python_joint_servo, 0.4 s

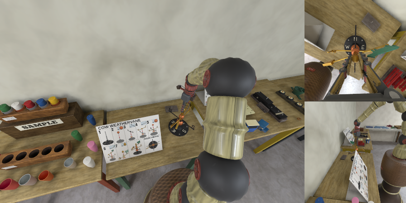R joints 28 10 30 93 1 47 124, 522 -254 1021, 1 0 -100, 46 -89 0, 24. Torso joints 250. Base. Camera 53 161 1741, 64 -22 -74, -33 -94 0
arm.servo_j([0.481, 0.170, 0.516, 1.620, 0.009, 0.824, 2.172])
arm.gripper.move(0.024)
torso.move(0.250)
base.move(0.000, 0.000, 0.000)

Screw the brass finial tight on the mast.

arm.servo_j([0.481, 0.168, 0.517, 1.622, 0.003, 0.821, 2.919])
arm.gripper.move(0.039)
